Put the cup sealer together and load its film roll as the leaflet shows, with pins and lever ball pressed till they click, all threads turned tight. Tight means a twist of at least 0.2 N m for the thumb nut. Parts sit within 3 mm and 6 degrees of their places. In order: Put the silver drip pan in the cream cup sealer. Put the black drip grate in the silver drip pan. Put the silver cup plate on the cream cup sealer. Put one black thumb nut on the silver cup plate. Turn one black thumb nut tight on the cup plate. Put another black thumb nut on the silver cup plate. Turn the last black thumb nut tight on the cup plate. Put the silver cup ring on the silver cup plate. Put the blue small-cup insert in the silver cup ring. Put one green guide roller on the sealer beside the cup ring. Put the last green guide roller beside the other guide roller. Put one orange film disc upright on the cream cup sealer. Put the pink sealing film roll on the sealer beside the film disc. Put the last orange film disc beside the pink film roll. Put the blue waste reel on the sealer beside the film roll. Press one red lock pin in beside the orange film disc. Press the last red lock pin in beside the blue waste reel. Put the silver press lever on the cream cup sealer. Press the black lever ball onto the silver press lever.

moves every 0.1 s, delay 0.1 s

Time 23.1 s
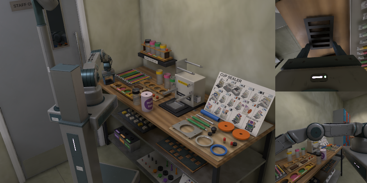C527 R415749802500600500592500539079e412655721

R509477491
R519476481
R530473471499499500500
R537474463498498500500e514447487
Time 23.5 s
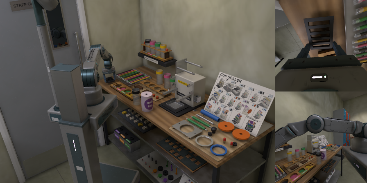C527 R419741798500600500592500539079e414642720

R542476458498497499500
R543479456
R545482455498498499500
R545485454498498500500
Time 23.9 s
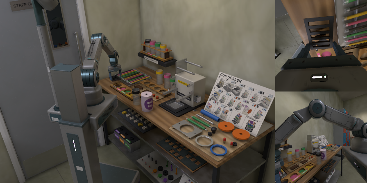C527 R436731782501600499591499542079e421620714

R544488454498498500500
R545489454499498499500
R545489454499498499500
R545489454499498499500
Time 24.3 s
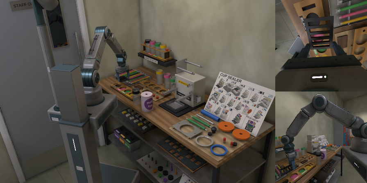C527 R455726763502600497589499545079e431607705

R544489453498498500500
R544489454498498500500
R545488454499498499500
R545488454499498499500
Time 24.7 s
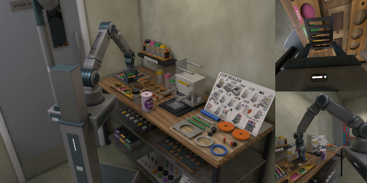C527 R474721744503600495588500547079e442598695

R545489454499498499500
R545490455498498500500
R544490454498498500500e520492477
R544490454499498499500e519493477
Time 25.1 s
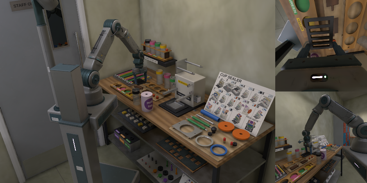C527 R493716725504600494586499550079e452593684

R544490454499498499500e519494475
R544489453e520496474
R545489454499498500500
R546489456499498499500
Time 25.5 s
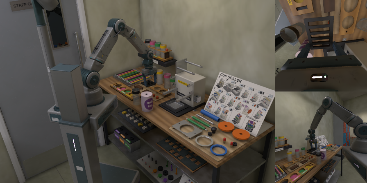C527 R512712706505600493585499553079e460590674

R547490458499498499500
R548491459499498499500
R550493461499498499500
R550495463499498499500
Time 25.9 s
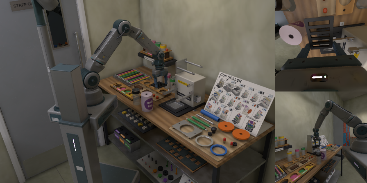C527 R532708688506599491583499555079e469591664

R549499466499497499500
R546505469499497499500
R534514477
R521522487499499499500
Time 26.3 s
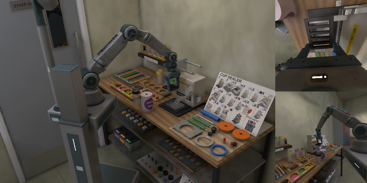C527 R552708674508599490581500558079e480598656

R509531495
R502539499
R500544500
R500542501
